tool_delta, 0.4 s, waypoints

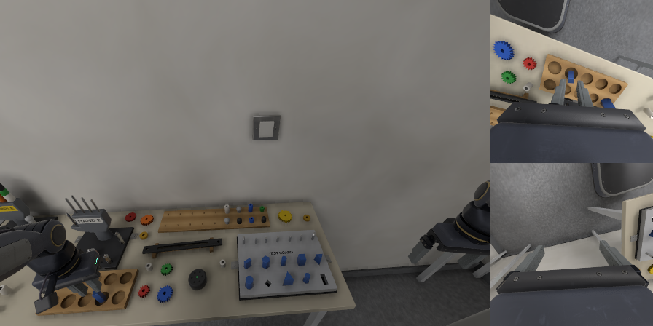R 496 506 258, 0 100 0, -99 0 10, 110. L -403 575 219, 0 100 0, -95 0 -32, 22. Base. Camera 659, 0 60 80, 100 0 0

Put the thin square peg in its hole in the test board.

R500500500 L500499530500501498500 B500500500
